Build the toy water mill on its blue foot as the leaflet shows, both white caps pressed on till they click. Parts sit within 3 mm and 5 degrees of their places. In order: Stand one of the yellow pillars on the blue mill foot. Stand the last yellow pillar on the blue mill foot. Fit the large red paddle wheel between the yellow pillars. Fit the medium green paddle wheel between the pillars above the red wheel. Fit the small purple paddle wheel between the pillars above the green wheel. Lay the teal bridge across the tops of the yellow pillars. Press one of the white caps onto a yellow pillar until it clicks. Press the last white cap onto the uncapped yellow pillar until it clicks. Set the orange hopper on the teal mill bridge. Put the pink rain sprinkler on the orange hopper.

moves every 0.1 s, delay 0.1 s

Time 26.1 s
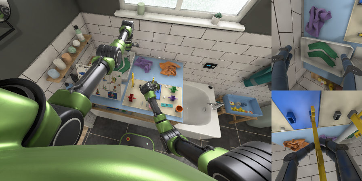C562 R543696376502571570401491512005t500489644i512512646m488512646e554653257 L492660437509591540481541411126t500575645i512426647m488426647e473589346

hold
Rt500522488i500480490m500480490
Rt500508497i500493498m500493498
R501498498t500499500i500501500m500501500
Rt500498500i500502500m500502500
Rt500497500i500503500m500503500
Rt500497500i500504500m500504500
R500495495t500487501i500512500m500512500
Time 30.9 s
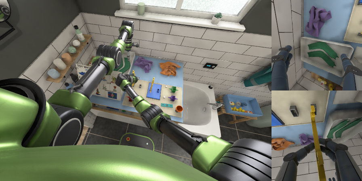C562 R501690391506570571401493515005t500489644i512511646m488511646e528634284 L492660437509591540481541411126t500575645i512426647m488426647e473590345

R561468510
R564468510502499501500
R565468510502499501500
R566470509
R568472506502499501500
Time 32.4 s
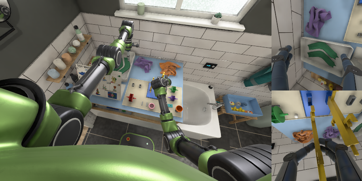C562 R561683377504570571401492514005t500489644i512511646m488511646e558653256 L492659437509591540481541411126t500575645i512426647m488426647e472590346

R497512485
R499506492
R499502496t500528483
hold
hold
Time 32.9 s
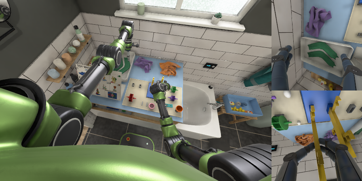C562 R561688372506570571401493515005t500489644i512511646m488511646e558655250 L492660437509591540481541411126t500575645i512426647m488426647e473589346

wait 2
R501502499499499500500
R501504499499497501500
R501506500498496502500
R501506499
R501507499
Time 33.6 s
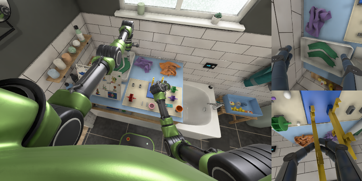C562 R561689372503571571401492513005t500489644i512511646m488511646e559655250 L492660437509591540481541411126t500575645i512426647m488426647e473589346

R500507499i500474485m500475486
R500507499
R500507499
R500507498
R500507498
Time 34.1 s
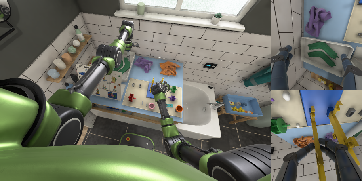C562 R561692372502571570401491512005t500489644i512511646m488511646e559655250 L492660437509591540481541411126t500575645i512426647m488426647e473589346

R500507498
R500507499
R500508499
R500506499
hold
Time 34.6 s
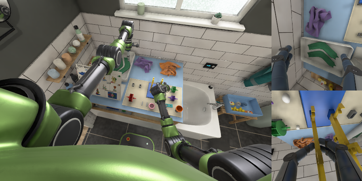C562 R561695372502571570401491512005t500489644i512511646m488511646e559655249 L492660437509591540481541411126t500575645i512426647m488426647e473589346

R500501498
hold
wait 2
Rt500516493i500484493m500485494
Rt500502500i500498500m500498500
Rt500499500i500501500m500501500
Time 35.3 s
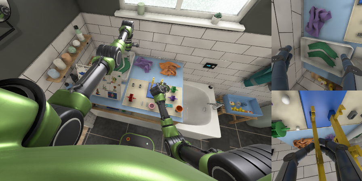C562 R561696372502571570401491512005t500488644i512511646m488511646e559655249 L492660437509591540481541411126t500575645i512426647m488426647e473589346

Rt500498500i500502500m500502500
Rt500497499i500503499m500503499
R500499498t500493500i500508500m500508500
R500494494t500483501i500517500m500516500
R500489490t500480501i500520500m500520500
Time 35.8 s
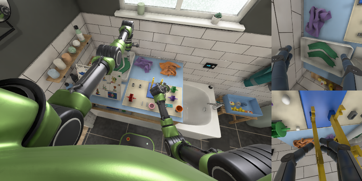C562 R561696372502572570401491512019t500482644i512518647m488517646e559655249 L492660437509591540481541411126t500575645i512426647m488426647e473589346

R499484485m500515500
R498482481
R493482475i500503500
R485485469
R470495466499501500500
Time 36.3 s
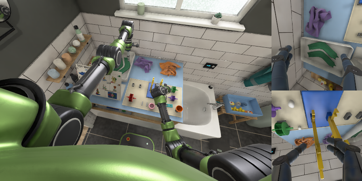C562 R560690365502571570401491512054t500464645i512535647m488534646e560655244 L492660437509591540481541411126t500575645i512426647m488426647e473589346

R454505465498502500500
R441513467498502499500
R434516471498502499500
R431518475498501499500
R430518478498501500500
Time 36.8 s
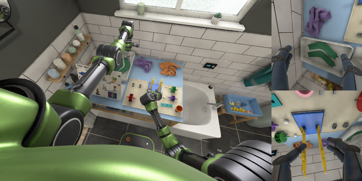C562 R541693353504573568401493514054t500464645i512535647m488535646e560656239 L492659437508591540481541411126t500575645i512426647m488426647e473589346

R429519479497501500500
R429519480
R429519480497501500500
R429519482
R433520484497501500500
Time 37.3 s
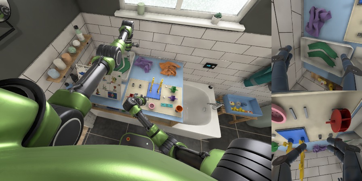C562 R513701345506575566402494516054t500464645i512535647m488535646e552655246 L492660437509591540481541411126t500575645i512426647m488426647e473589346

R440519486
R454516490
R468512493498500500500
R482507496
R491503497499500500500
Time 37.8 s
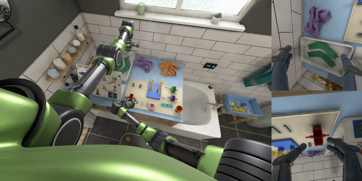C562 R493708340507576564402495517054t500464645i512535647m488535646e539651253 L492660437509591540481541411126t500575645i512426647m488426647e473589346

hold
hold
hold
hold
R503507506t500505500i500495500m500495500
R505514512
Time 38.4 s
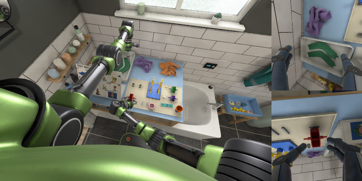C562 R491708340507577564402495517054t500464645i512535647m488535646e537650254 L492660437509591540481541411126t500575645i512426647m488426647e473589346

R506519516i500495500m500495500
R505518515t500505500i500495500m500495500
R503512510i500495500m500495500
R502506505t500505500i500495500m500495500
Rt500504500i500495500m500495500
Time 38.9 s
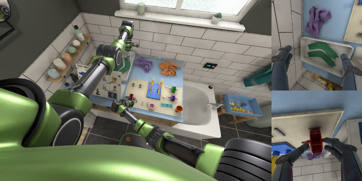C562 R493715346507577564402495517039t500471645i512527647m488527647e535649258 L492660437509591540481541411126t500575645i512426647m488426647e473589346

Rt500504500i500495500m500495500
Rt500504500i500495500m500495500
Rt500504500i500495500m500495500
Rt500504500i500495500m500495500
R501498499t500501500i500499500m500499500
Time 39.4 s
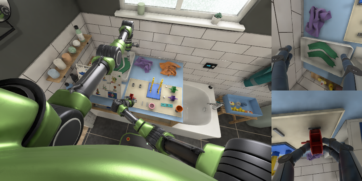C562 R493715346507577564402495517028t500476645i512521647m488521647e535649258 L492660437509591540481541411126t500575645i512426647m488426647e473589346

R502493499t500513496i500490497m500490497
R506486498t500525489i500480492m500481492
R520481496t500533482i500473488m500473488
R535479494500501499500t500531483
R552479492t500531484i500472488m500473488
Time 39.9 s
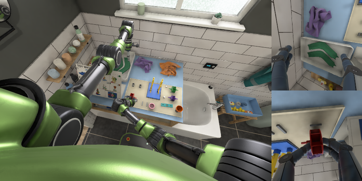C562 R496711346507577564402495517023t500480644i512520647m488520646e537650257 L492660437509591540481541411126t500575645i512426647m488426647e473589346

R562479492m500472488
R568479492500501499500
R569479492500502499500
R570480493
R569481495501502498500
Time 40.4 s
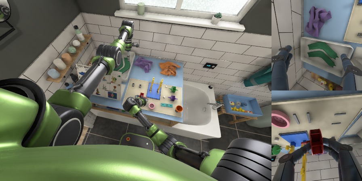C562 R520703343509577563402496519023t500480644i512520647m488520646e551655246 L492660437509591540481541411126t500575645i512426647m488426647e473589346

R567486505501501499500
R562492517
R550503530501499500500
R536511537501498501500
R522514534
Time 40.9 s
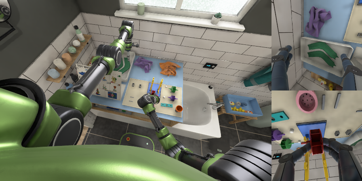C562 R544700349509577563402496519023t500480644i512520647m488520646e560656239 L492659437509591540481541411126t500575645i512426647m488426647e472589346

R512512526
R505507515
R502503507501500500500
R501501502
hold
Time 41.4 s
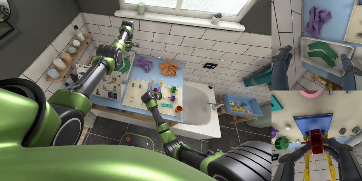C562 R548704357508577564402495518023t500480644i512520647m488520646e558655244 L492660437509591540481541411126t500575645i512426647m488426647e473589346

hold
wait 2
Rt500530485i500472487m500472487
hold
R500501498501498502500
R500503498501496503500
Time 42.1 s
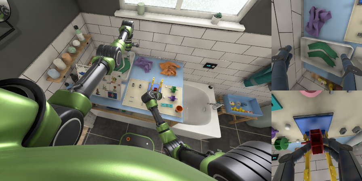C562 R548704358508576564402495518023t500480644i512520647m488520646e558655244 L492660437509591540481541411126t500575645i512426647m488426647e473589346

R500506498
R501507499
R500508499500499501500
R500508499
R500507499
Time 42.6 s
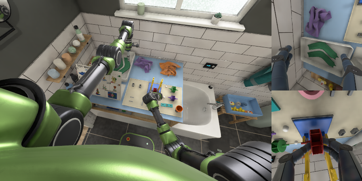C562 R548707358503576565401492514023t500480644i512520647m488520646e559656243 L492660437509591540481541411126t500575645i512426647m488426647e473589346

R500507499
hold
hold
hold
hold
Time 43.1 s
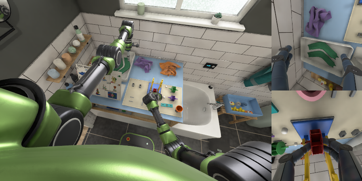C562 R548709358503576565401492514023t500480644i512520647m488520646e559656243 L492660437509591540481541411126t500575645i512426647m488426647e473589346

R500499498t500524489i500477490m500477490
Rt500510497i500491497m500491497
Rt500499500i500501500m500501500
Rt500498500i500502500m500502500
Rt500497500i500503500m500503500
R500498498t500497500i500503500m500504500
R500494495t500488501i500512500m500512500
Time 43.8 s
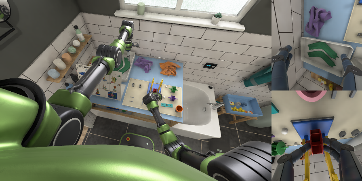C562 R548709357503576565401492514030t500476644i512523647m488523647e559656243 L492660437509591540481541411126t500575645i512426647m488426647e473589346

R500489490i500512500m500512500
R500484485m500509500
R502480483
R515480484498500501500t500498500
R532482489496500501500
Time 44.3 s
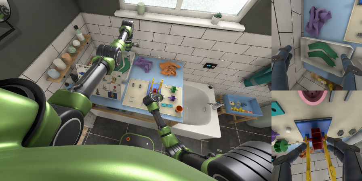C562 R548704353503576565401492514053t500465645i512535647m488535647e560656239 L492660437509591540481541411126t500575645i512426647m488426647e473589346

R551488498493500501500
R563495506492500501500
R568503516491500501500
R569509523490501500500
R567512529490501500500
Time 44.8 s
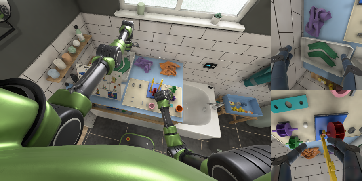C562 R568701355501582557401491514054t500464645i512535647m488535647e561656238 L492659437509591540481541411126t500575645i512426647m488426647e473589346

R566513532490502500500
R562512532491502500500
R555511529492502500500
R543508522494501500500
R530505515496501500500
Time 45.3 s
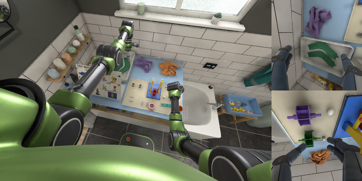C562 R592707367501589546402493517054t500464645i512535647m488535647e564653256 L492660437509591540481541411126t500575645i512426647m488426647e472589346

R518502508
R509500504499500499500
hold
hold
hold
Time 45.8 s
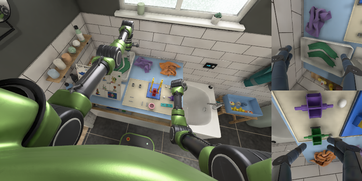C562 R599708370502590543402494517054t500464645i512535647m488535647e566651263 L492660437509591540481541411126t500575645i512426647m488426647e472590346

hold
R499508504499501500500t500505500i500495500m500495500
R499517508
R499522511t500505500i500495500m500495500
R499522510t500505500i500494500m500495500
R499515507t500505500i500494500m500495500
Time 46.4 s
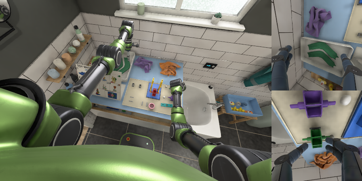C562 R599713373502591542402494518045t500469645i512531647m488530647e567650266 L492660437508591540481541411126t500575645i512426647m488426647e472590346

Rt500505500i500494500m500494500
Rt500505500i500494500m500494500
Rt500505500i500494500m500494500
Rt500505500i500494500m500494500
Rt500505500i500494500m500494500
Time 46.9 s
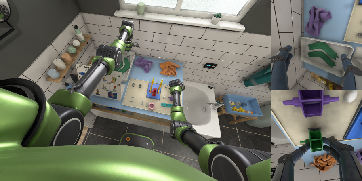C562 R598716374502591542402494518029t500476645i512522647m488522647e567649269 L492660437509591540481541411126t500575645i512426647m488426647e472590346

Rt500501500i500498500m500499500
R500498499t500513495i500489496m500490496
R499492500t500526488i500480491m500481492
R497484503499500500500t500534482i500473487m500474488
R487475511496500501500t500532483i500474488
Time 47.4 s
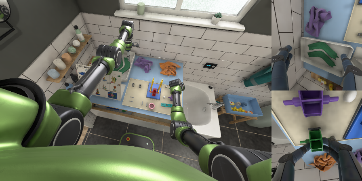C562 R598715374502591542402494518024t500479645i512520647m488520646e567649269 L492660437509591540481541411126t500575645i512426647m488426647e472590345

R476469521492500502500i500473488m500473488
R464463530488500504500
R457460536486499505500t500531484
R453458539484499506500
R450458539484499505500
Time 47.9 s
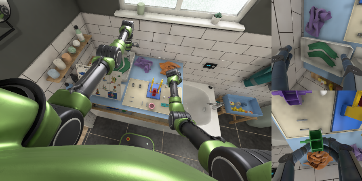C562 R587703384499595531402493519023t500479644i512520647m488520646e565644281 L492660437508591540481541411126t500575645i512426647m488426647e472590346

R447459536484500505500
R444461531484500505500
R441465517484501504500
R440472501483501503500
R449486480484500501500
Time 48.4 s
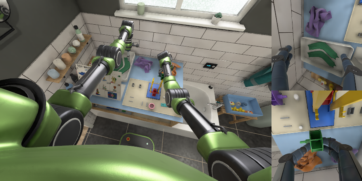C562 R566689395493599509403491521023t500479644i512520647m488520646e559623306 L492660436508591540481541411126t500575645i512426647m488426647e472590345

R462499466486500501500
R477507463490500500500
R489508469494500500500
R496505480
R499502489498500500500
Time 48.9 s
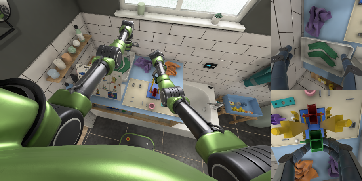C562 R554688386493600494403494522023t500479644i512520647m488520646e552621307 L492660436509591540481541411126t500575645i512426647m488426647e473590345

hold
hold
R500499498
hold
hold
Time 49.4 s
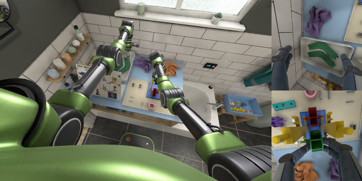C562 R553689383493599493403495522023t500479644i512520647m488520646e552623305 L492660436509591540481541411126t500575645i512426647m488426647e473590345

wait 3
R501499498
hold
hold
R501499497500500501500
R501501497501500502500
R502503497501499504500
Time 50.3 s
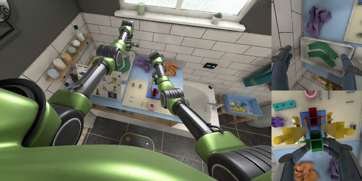C562 R553689383492599492403494522023t500479644i512520647m488520646e552623305 L492660437509591540481541411126t500575645i512426647m488426647e473590345

R502505497501499504500
R502506497
R501507497
R501507498
R500507498
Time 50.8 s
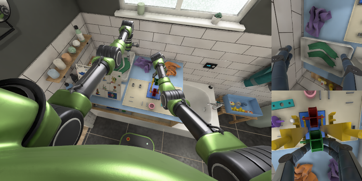C562 R554692383489599493403490522023t500479644i512520647m488520646e553624304 L492660437509591540481541411126t500575645i512426647m488426647e472590345

R500506499
R500506498
hold
hold
Rt500530485i500472487
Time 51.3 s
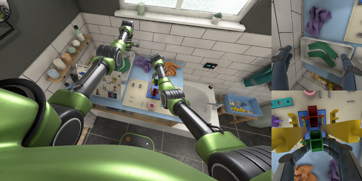C562 R554694383488599493403490522023t500479644i512520647m488520646e553624305 L492660436509591540481541411126t500575645i512426647m488426647e473590345

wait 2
Rt500521492i500481493m500482493
R501498498t500505499i500495499m500495499
Rt500499500i500501500m500501500
Rt500498500i500502500m500502500
Rt500497500i500503500m500503500
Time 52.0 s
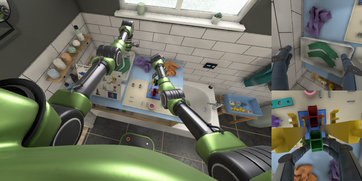C562 R554694383488599493403490522027t500477645i512521647m488521647e553624305 L492660436509591540481541411126t500575645i512426647m488426647e473590345

R501498498t500495500i500506500m500506500
R501492499t500487500i500513499m500513500
R502486499t500490501
R503479500
R504475500t500497500i500503500
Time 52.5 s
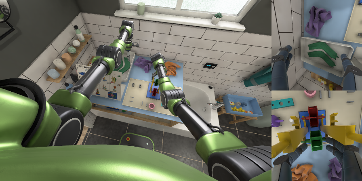C562 R554692383489599493403490521051t500466645i512533646m488533647e553624305 L492660436509591540481541411126t500575645i512426647m488426647e473590345

R510473500
R518476501501501500500t500499500
R535488500501502500500
R550503498502503500500
R561518491503502500500
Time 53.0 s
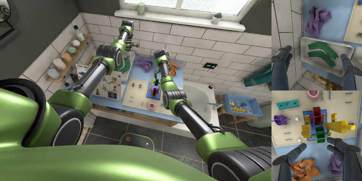C562 R561684384488599494403490523054t500464646i512535646m488535647e556624304 L492660437509591540481541411126t500575645i512426647m488426647e473590345

R563528481504502499500
R558534468505501498500
R549536456506500497500
R539537445507499496500
R532536439507499496500
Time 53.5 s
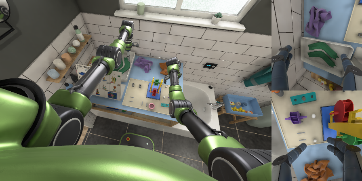C562 R583696375490599500403490524054t500464646i512535646m488535647e565634294 L492660436509591540481541411126t500575645i512426647m488426647e472590345

R526533439507499496500
R523530444507499496500
R518523455505499497500
R512517468503499498500
R507509481
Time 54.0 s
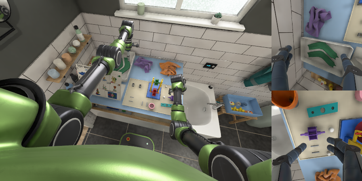C562 R593708355494599509403493522054t500464646i512535646m488535647e566649269 L492659437509591540481541411126t500575645i512426647m488426647e472590346

R503505490501500499500
hold
hold
hold
hold
hold
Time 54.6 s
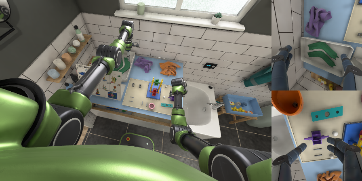C562 R594710351495599510403493521054t500464646i512535646m488535647e566651263 L492660437509591540481541411126t500575645i512426647m488426647e472589346

hold
R499500500
hold
hold
R499499499
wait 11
R500509500t500505500i500495500m500495500 L505499495501503500500t500491500i500509500m500509500
